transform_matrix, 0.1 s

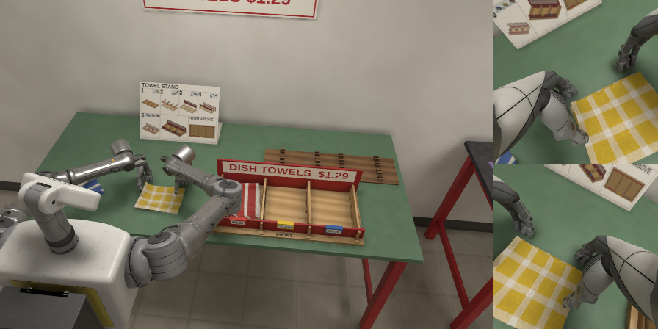R 721 -80 44, -37 21 -91, 93 0 -37, 85, tips 10 1 134, 24 102 136, 6 101 135, -11 102 132. L 720 72 44, -37 -21 -91, -93 1 38, 85, tips 10 0 134, 25 -102 135, 7 -102 135, -12 -102 132. Base. Camera -453 -502 1363, 71 6 -70, 10 -99 1
right matrix: 0.080 0.927 -0.366 0.721 0.978 -0.003 0.208 -0.080 0.192 -0.375 -0.907 0.044; gripper: 0.085; thumb: 0.010 0.001 0.134; index: 0.024 0.102 0.136; middle: 0.006 0.101 0.135; ring: -0.011 0.102 0.132
left matrix: 0.068 -0.926 -0.372 0.720 -0.979 0.011 -0.206 0.072 0.194 0.378 -0.905 0.044; gripper: 0.085; thumb: 0.010 0.000 0.134; index: 0.025 -0.102 0.135; middle: 0.007 -0.102 0.135; ring: -0.012 -0.102 0.132
base: 0.000 0.000 0.000

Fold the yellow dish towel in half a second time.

right matrix: 0.080 0.927 -0.366 0.722 0.978 -0.002 0.208 -0.080 0.192 -0.374 -0.907 0.044; gripper: 0.084; thumb: 0.011 0.001 0.134
left matrix: 0.068 -0.926 -0.372 0.721 -0.979 0.011 -0.205 0.072 0.194 0.378 -0.905 0.043; ring: -0.012 -0.102 0.131
